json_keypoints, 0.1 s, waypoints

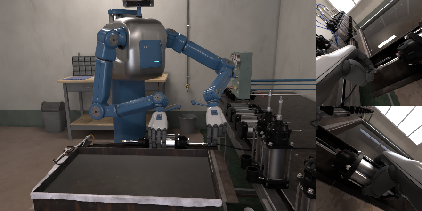R 488 -170 175, 4 0 -100, 68 -73 3, 62, tips 21 23 176, 30 105 178, 6 107 178, -18 108 173, -39 122 155. L 684 18 205, 0 1 -100, -74 67 0, 11, tips 20 -49 176, 33 -82 177, 9 -81 178, -14 -61 79, -31 -59 72. Camera 1547 -1061 749, -75 61 -24, 63 77 -2
{"right": {"points": [483.2, -169.6, 294.9, 460.0, -140.4, 173.7, 515.9, -200.0, 176.2], "thumb": [21.2, 22.7, 176.4], "index": [29.6, 104.9, 178.1], "middle": [6.0, 106.6, 178.2], "ring": [-18.1, 108.0, 172.7], "little": [-39.0, 122.3, 155.4]}, "left": {"points": [683.2, 16.5, 325.1, 672.1, 28.0, 205.1, 695.1, 7.4, 205.0], "thumb": [20.0, -49.4, 176.1], "index": [33.3, -82.0, 177.4], "middle": [8.5, -81.1, 177.6], "ring": [-14.4, -60.8, 79.5], "little": [-31.1, -59.2, 72.4]}}

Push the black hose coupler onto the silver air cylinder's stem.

{"right": {"points": [484.9, -168.0, 295.0, 467.0, -144.3, 174.0, 512.9, -193.5, 176.3], "thumb": [23.6, 51.4, 171.3], "index": [28.8, 87.4, 175.0], "middle": [5.6, 94.7, 175.9], "ring": [-17.8, 103.3, 171.8], "little": [-38.9, 122.2, 155.4]}, "left": {"points": [675.0, 7.6, 325.8, 668.4, 16.6, 205.8, 683.3, 2.9, 205.7], "thumb": [23.3, -77.4, 166.0], "index": [30.9, -69.3, 172.5], "middle": [7.7, -68.6, 171.6], "ring": [-14.9, -60.6, 79.5], "little": [-30.5, -59.1, 72.5]}}
